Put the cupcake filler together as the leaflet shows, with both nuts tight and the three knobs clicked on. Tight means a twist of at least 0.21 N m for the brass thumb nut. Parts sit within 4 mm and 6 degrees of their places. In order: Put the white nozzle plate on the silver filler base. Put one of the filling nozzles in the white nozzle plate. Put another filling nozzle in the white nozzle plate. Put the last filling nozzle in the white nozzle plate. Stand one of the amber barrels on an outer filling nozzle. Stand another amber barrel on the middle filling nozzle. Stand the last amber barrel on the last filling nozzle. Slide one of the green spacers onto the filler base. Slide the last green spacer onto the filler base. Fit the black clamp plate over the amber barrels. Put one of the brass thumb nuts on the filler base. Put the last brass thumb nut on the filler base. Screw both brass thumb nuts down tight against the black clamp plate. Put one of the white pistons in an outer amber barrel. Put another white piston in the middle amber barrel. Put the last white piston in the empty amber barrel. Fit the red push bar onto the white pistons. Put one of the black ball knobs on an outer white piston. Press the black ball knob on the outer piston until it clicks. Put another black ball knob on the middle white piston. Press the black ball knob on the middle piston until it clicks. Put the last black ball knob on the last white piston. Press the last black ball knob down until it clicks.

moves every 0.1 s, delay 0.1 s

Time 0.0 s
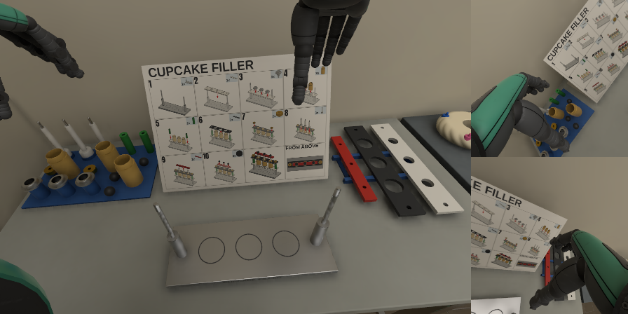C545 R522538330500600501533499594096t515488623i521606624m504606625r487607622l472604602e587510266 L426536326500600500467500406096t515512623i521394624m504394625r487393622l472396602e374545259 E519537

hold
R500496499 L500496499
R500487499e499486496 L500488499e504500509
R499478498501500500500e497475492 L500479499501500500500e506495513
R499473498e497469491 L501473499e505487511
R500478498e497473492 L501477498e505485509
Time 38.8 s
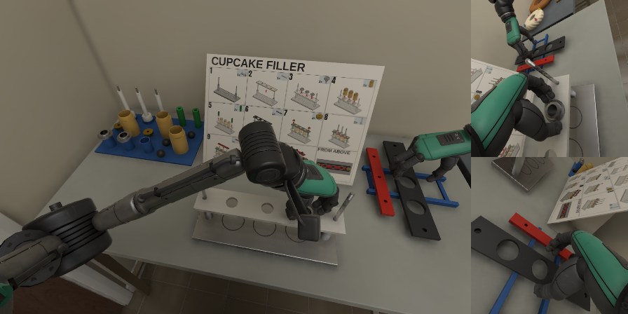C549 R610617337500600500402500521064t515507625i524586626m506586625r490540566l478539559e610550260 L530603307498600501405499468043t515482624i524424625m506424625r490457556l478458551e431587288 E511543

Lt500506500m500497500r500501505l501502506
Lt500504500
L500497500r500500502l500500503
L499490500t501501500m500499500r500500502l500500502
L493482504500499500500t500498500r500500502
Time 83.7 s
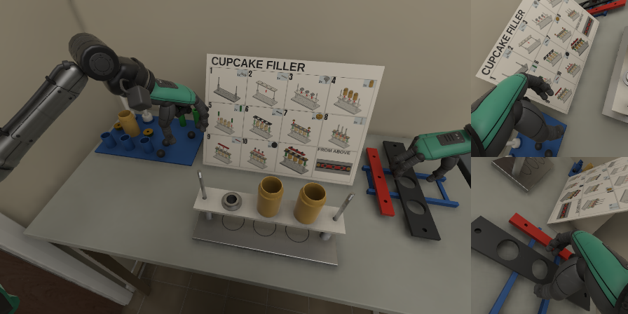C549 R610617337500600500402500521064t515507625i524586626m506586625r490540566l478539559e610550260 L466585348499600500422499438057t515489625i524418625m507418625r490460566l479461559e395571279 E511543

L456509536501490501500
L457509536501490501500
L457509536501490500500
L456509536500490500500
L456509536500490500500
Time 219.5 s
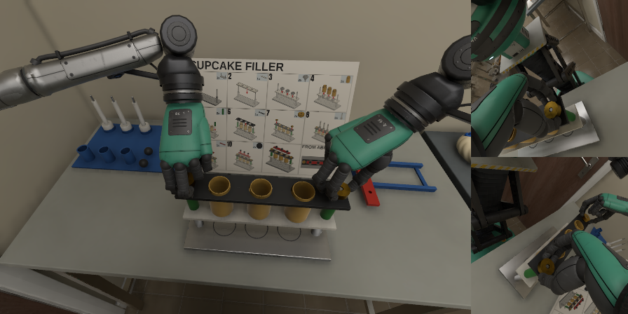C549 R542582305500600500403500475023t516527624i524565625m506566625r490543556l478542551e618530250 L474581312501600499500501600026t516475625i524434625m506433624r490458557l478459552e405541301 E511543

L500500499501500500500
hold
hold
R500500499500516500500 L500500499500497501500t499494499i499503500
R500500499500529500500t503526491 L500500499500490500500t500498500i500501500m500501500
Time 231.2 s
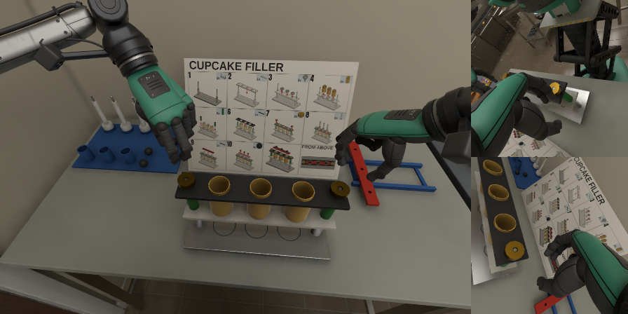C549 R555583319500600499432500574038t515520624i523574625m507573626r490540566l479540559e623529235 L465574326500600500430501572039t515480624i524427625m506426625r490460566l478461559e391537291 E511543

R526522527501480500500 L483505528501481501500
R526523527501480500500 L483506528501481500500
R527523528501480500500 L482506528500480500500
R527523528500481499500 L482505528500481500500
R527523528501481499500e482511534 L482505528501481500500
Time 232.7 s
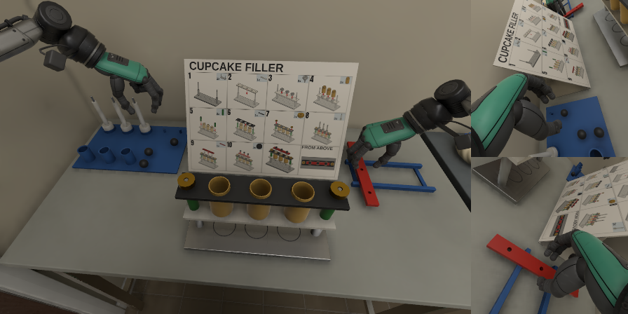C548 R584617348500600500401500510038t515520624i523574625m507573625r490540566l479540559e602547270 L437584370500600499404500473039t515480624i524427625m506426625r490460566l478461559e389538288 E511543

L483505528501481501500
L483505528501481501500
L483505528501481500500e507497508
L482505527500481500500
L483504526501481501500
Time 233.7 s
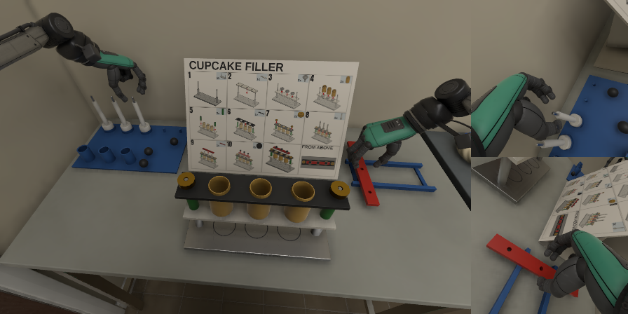C548 R584617348500600500401500511038t515520624i523574625m507573625r490540566l479540559e602547270 L420592397501600500440500420039t515480624i524427625m506426625r490460566l478461559e398540296 E511543

L500512501
L500505499
hold
hold
hold
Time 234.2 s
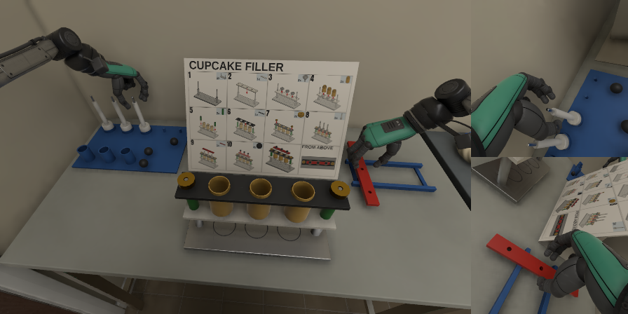C549 R584617348500600500401500511038t515520624i523574625m507573625r490540566l479540559e602547270 L419598398500600500441500419039t515480624i524427625m506426625r490460566l478461559e399542297 E511543

hold
hold
R500500500 L501500500
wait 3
L498501498t500495500i500505500m500505500
L497503495
L498506496t500495500i500505500m500505500
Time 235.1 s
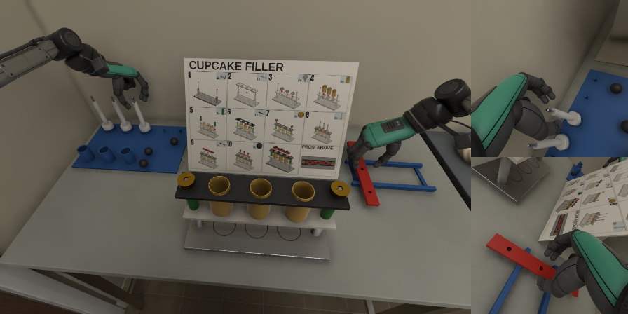C549 R584617348500600500401500510038t515520624i523574625m507573625r490540566l479540559e602547270 L419598397500600500441499419037t515479624i524428625m506428625r490460566l478461559e399542297 E511543

L500508498t500499500i500501500m500501500
L500511500t500491498i499504499m500504499r500500499l500500499
L500512500t500499500i500501500m500502500r499500500l501500500
L500509500t500494499i499503499m500503499
Lt501486496i499508498m500507498r500500498l500500498
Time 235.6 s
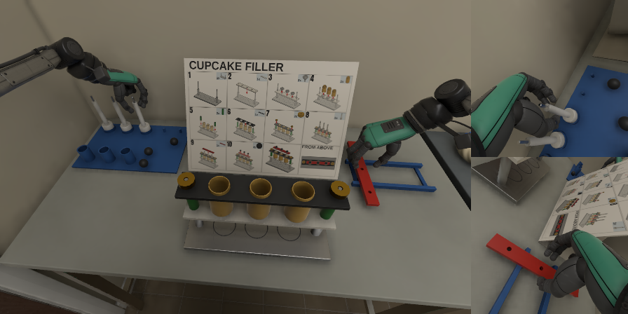C549 R584617348500600500401500510038t515520624i523574625m507573625r490540566l479540559e602547270 L419603397500600500441500419022t515471623i524434625m506434625r490460565l479461559e399544296 E511543

Lt500498500i500501500m500501500r501500500l500500501
Lt499506501i501497501m500497501r500500501l500500501
Lt499511503
Lt500506501m500498501
Lt500502501
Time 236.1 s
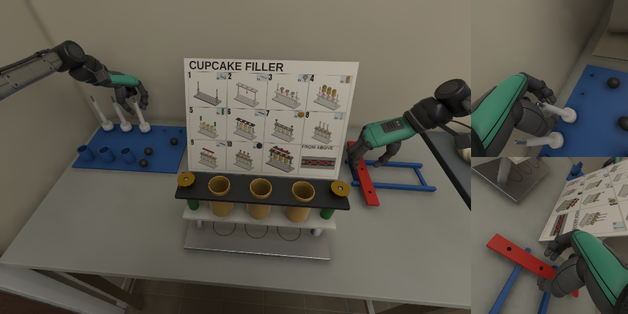C549 R584617348500600500401500511038t515520624i523574625m507573625r490540566l479540559e602547270 L419604397500600500441500419022t515471624i524434625m506434625r490460566l479461560e399544297 E511543

Lt500496500i500502500m500502500
Lt500494500i500504500m500505500
Lt500494500m500505500
Lt500495500i500504500m500505500
Lt500495500i500504500m500505500
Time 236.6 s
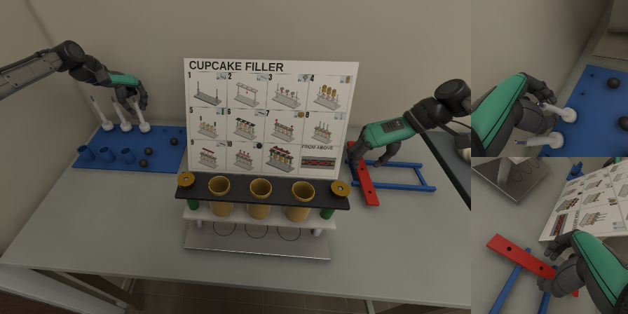C549 R584617348500600500401500511038t515520624i523574625m507573626r490540566l479540559e602547270 L419604397500600500441500419015t515468625i524438625m506438625r490460566l479461560e399544297 E511543

Lt500495500i500504500m500505500
Lt500495500i500504500m500505500
Lt500500499i500505500m500501500
Lt500496499i499501500m500502499
Lt501489496i499503498m500505497r500500498l500500498
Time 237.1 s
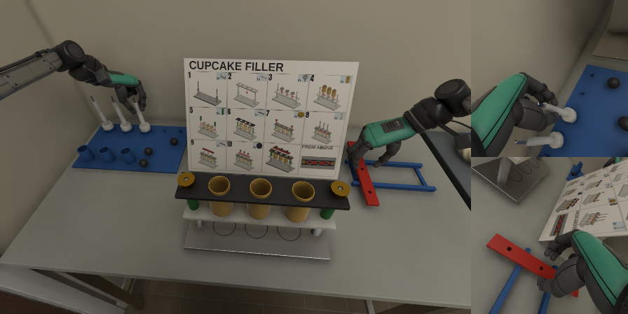C548 R584617348500600500401500511038t515520624i523574625m507573626r490540566l479540559e602547270 L419604397500600500441500419008t515465625i524443626m506443626r490460566l479461560e399544297 E511543

Lt502482494i498505497m499507496r500500497
Lt501486495i499505498m499506497l501500497
L500498500t501488496r500500497
L500492500i499506498r500500497l501499498
L501484499l501499498
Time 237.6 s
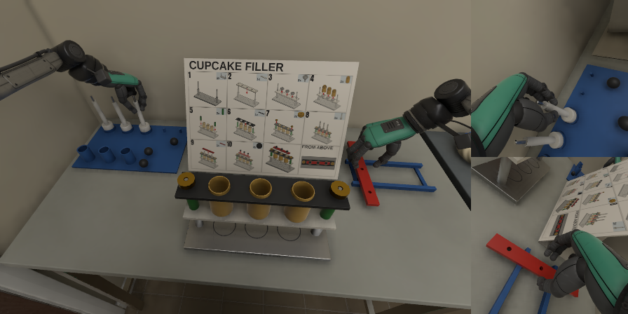C549 R584617348500600500401500510038t515520624i523574625m507573625r490540566l479540559e602547270 L419603397500600500441499419005t515462624i524441625m506444625r490460562l479461557e399544297 E511543

L503470497m500505498r500500497l500500498
L507459494l500500498e489482492
L515457487500502499500e486481489
L523464480500504499500r500499498l500499498
L530473474500507500500t500487496i498507498m500506498r500499498l500499498
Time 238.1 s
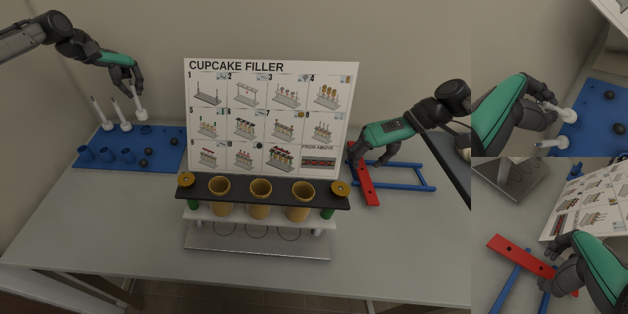C549 R584617348500600500401500511038t515520624i523574625m507573626r490540566l479540559e602547270 L424586393500600500439500421005t515462624i524441625m506444625r490460559l479460554e394538294 E511543

L535480471500510500500t501485495i498508497m500507497
L539485467499512500500t501484494i498509497m500508496r500499499l500499498
L541486465499511499500r500499499
L542486464499510499500r500499499
L542485464499510499500r500499499e495494494
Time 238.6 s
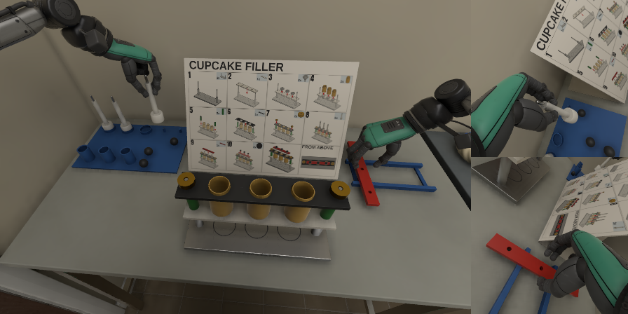C549 R584617348500600500401500510038t515520624i523574625m507573626r490540566l479540559e602547270 L443577376500600500426500432005t515462624i523441625m506444625r490458557l478458551e388535287 E511543

L543485465499510499500e499493499
L542485465500510500500
L542486465500510500500
L542486465499510499500
L542485465499510499500
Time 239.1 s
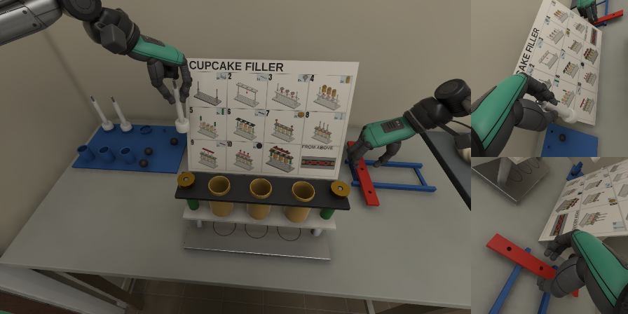C549 R584617348500600500401500511038t515520624i523574625m507573625r490540566l479540559e602547270 L465569358500600501415500447005t515462624i523441625m506444625r490458556l478458551e387532286 E511543

L542485465499510500500t500487495i499508497m499506497r499499500
L541486464500510500500t499490497i499507498m499505498e509492510
L542486464500510499500
L541485465499510499500i499506498m500505498
L541485465499510500500t501489496
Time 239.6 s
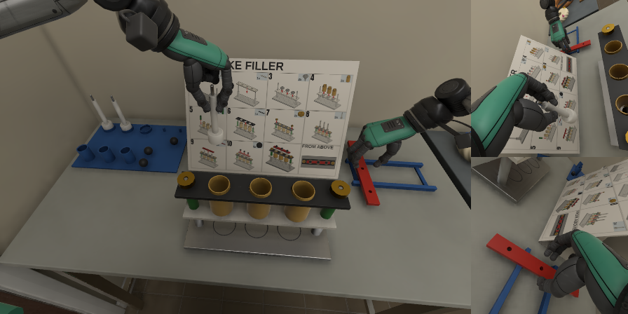C549 R584617348500600500401500510038t515520624i523574625m507573625r490540566l479540559e602547270 L487561339500600500407500463005t514463624i524442625m506444625r490457556l478458551e392529291 E511543

L541486465500510500500
L542486465500510500500
L542485465499510500500e527487518
L541486465499510499500
L538487467500510499500t501488496
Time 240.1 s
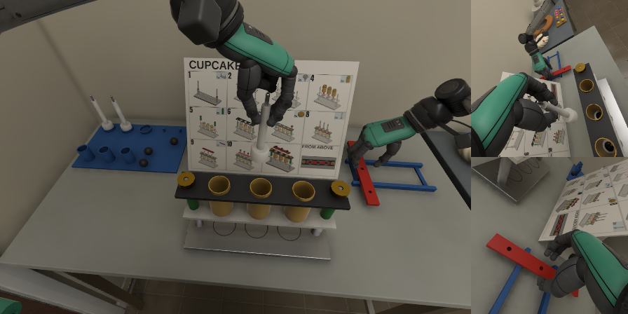C549 R584617348500600500401500511038t515520624i523574625m507573625r490540566l479540559e602547270 L509554321499600500402499481005t514463624i524442625m506444625r490457556l478458551e404525301 E511543

L534491470500510500500t501486495i498507497m500506497
L529501476500507500500t501489497i498506498m500505498
L522513481500504499500
L512518489i499506498
L504516495
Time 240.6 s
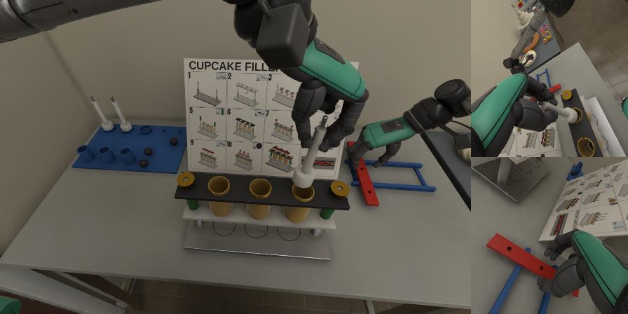C548 R584617348500600500401500510038t515520624i523574625m507573626r490540566l479540559e601547270 L525555308500600500400500493005t514463624i523442625m506443625r490457556l478458551e418523307 E511543

L500510499
hold
hold
hold
L500500500500500499500
L501502501501500498500e497500499
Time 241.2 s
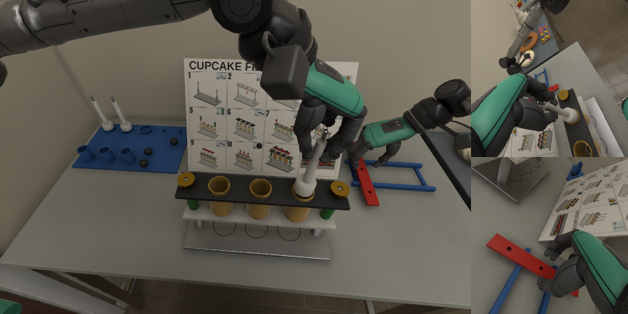C548 R584617348500600500401500511038t515520624i523574625m507573625r490540566l479540559e602547270 L525559307500600500400500493005t514463624i524442625m506443625r490457556l478458551e418525308 E511543

L500505501e498500499
L500507500e497500499
L500511500e499504500
L500515500
L499523499
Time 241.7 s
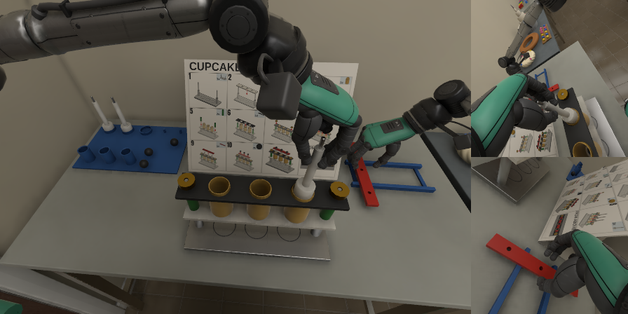C548 R584617348500600500401500510038t515520624i523574625m507573626r490540566l479540559e602547270 L526563308502600501400502493005t514463624i524442625m506444625r490457556l478458551e418526308 E511543

L499528499t501488496m500506497
L500531499t501487495i498507497
L500530499t501485495i498508497m500507497
L500524499t502484494
L499518499
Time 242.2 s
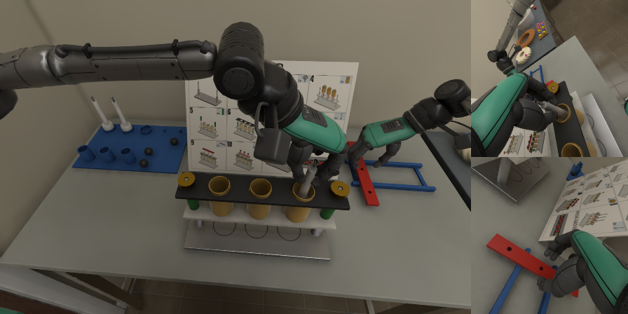C548 R584617348500600500401500511038t515520624i523574625m507573626r490540566l479540559e602547270 L526576308502600501400502493005t515462624i524442625m506444625r490457556l478458551e417531308 E511543

L499511499
hold
hold
L500503500
hold
L499503501
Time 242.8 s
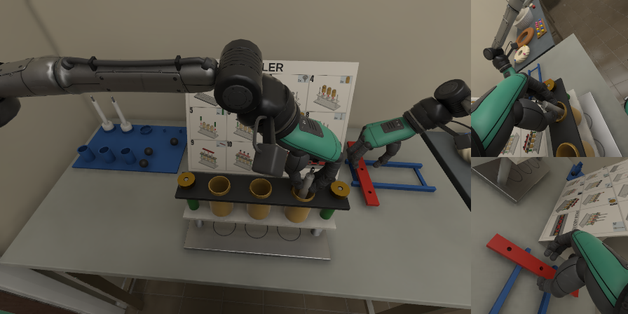C548 R584617348500600500401500510038t515520624i523574625m507573626r490540566l479540559e602547270 L526579308502600501400502493005t515462624i524442625m506444625r490457556l478458551e417533308 E511543

L499502502
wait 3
Lt500492498i499505499m500504499
Lt500499500i500501500m500501500
Lt500501500i500499500m500499500
Lt500501500i500498500m500498500
Lt500502500i500497500m500497500
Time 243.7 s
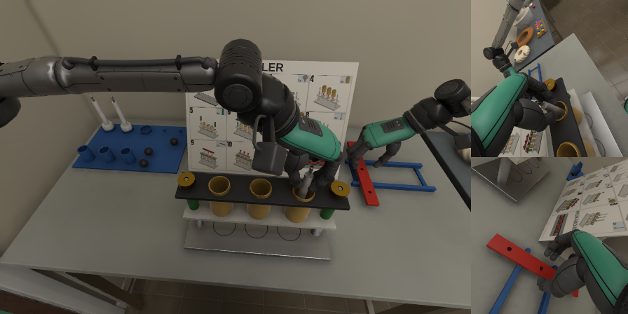C548 R584617348500600500401500511038t515520624i523574625m507573625r490540566l479540559e602547270 L526579308502600501400502493007t515464625i524441625m507443625r490457556l478458551e417533308 E511543

Lt500502500i500497500m500497500
Lt500508500i500492500m500491500r500502503l500501503
L500500500r501503504
Li500497500m500495500r500502506l501502506
Lr500500504l501501503
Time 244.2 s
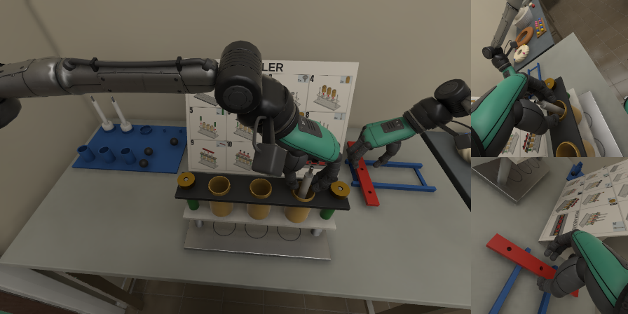C548 R584617348500600500401500510038t515520624i523574625m507573625r490540566l479540559e602547270 L526579308502600501400502493022t514470625i524433625m507434625r490459559l478459553e417534308 E511543

Lr500500503l501502503
Lr500500502l501501503
L500496500r500500502
L500489500r500500502e500492500
L500477500r500500502l500500501e500487500
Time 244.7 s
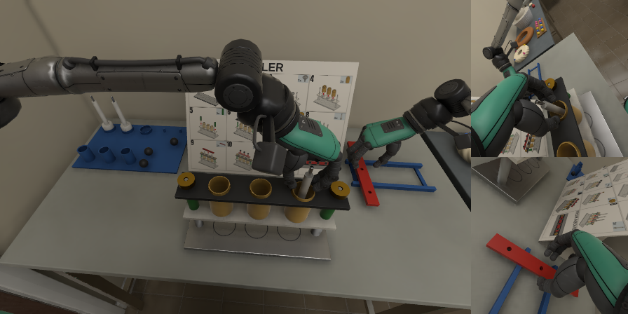C548 R584617348500600500401500511038t515520624i523574625m507573626r490540566l479540559e602547270 L526578308502600501400502493025t514473625i524433625m507433625r490460564l479461559e417534308 E511543

L500463500e502484500
L496454503e499481498
L490451508
L482462513500497500500
L475480518500492500500
